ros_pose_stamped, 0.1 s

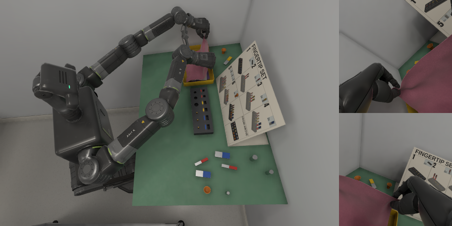R 721 113 133, 32 20 -93, 88 -42 21, 0, tips 14 40 125, 20 52 126, 6 45 63, -10 43 56, -22 41 51. L 797 308 136, 27 6 -96, -89 39 -23, 0, tips 12 -38 125, 17 -52 126, 6 -45 63, -10 -43 56, -22 -42 51. Base. Camera 366 -441 846, 5 46 -89, 92 -38 -14
right_pose: {position: {x: 0.7214, y: 0.1132, z: 0.1335}, orientation: {x: 0.820, y: 0.539, z: 0.193, w: 0.003}}
right_gripper: {position: 0.0000}
right_thumb: {thumb_x: 0.0142, thumb_y: 0.0399, thumb_z: 0.1250}
right_index: {index_x: 0.0197, index_y: 0.0518, index_z: 0.1260}
right_middle: {middle_x: 0.0063, middle_y: 0.0450, middle_z: 0.0625}
right_ring: {ring_x: -0.0105, ring_y: 0.0430, ring_z: 0.0558}
right_little: {little_x: -0.0218, little_y: 0.0415, little_z: 0.0510}
left_pose: {position: {x: 0.7970, y: 0.3085, z: 0.1365}, orientation: {x: -0.551, y: 0.823, z: -0.051, w: 0.129}}
left_gripper: {position: 0.0000}
left_thumb: {thumb_x: 0.0124, thumb_y: -0.0384, thumb_z: 0.1248}
left_index: {index_x: 0.0168, index_y: -0.0517, index_z: 0.1257}
left_middle: {middle_x: 0.0062, middle_y: -0.0447, middle_z: 0.0628}
left_ring: {ring_x: -0.0101, ring_y: -0.0434, ring_z: 0.0556}
left_little: {little_x: -0.0219, little_y: -0.0417, little_z: 0.0507}
base: {forward: 0.0000, left: 0.0000, turn_left: 0.000}

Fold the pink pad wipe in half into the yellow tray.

right_pose: {position: {x: 0.7200, y: 0.1134, z: 0.1270}, orientation: {x: 0.820, y: 0.539, z: 0.191, w: 0.003}}
right_thumb: {thumb_x: 0.0167, thumb_y: 0.0556, thumb_z: 0.1197}
right_index: {index_x: 0.0198, index_y: 0.0368, index_z: 0.1203}
right_middle: {middle_x: 0.0063, middle_y: 0.0448, middle_z: 0.0631}
right_ring: {ring_x: -0.0107, ring_y: 0.0434, ring_z: 0.0556}
right_little: {little_x: -0.0213, little_y: 0.0415, little_z: 0.0510}
left_pose: {position: {x: 0.7951, y: 0.3102, z: 0.1296}, orientation: {x: -0.550, y: 0.824, z: -0.047, w: 0.128}}
left_gripper: {position: 0.0004}
left_thumb: {thumb_x: 0.0165, thumb_y: -0.0562, thumb_z: 0.1185}
left_index: {index_x: 0.0197, index_y: -0.0351, index_z: 0.1188}
left_middle: {middle_x: 0.0062, middle_y: -0.0444, middle_z: 0.0629}
left_ring: {ring_x: -0.0104, ring_y: -0.0430, ring_z: 0.0556}
left_little: {little_x: -0.0215, little_y: -0.0417, little_z: 0.0507}
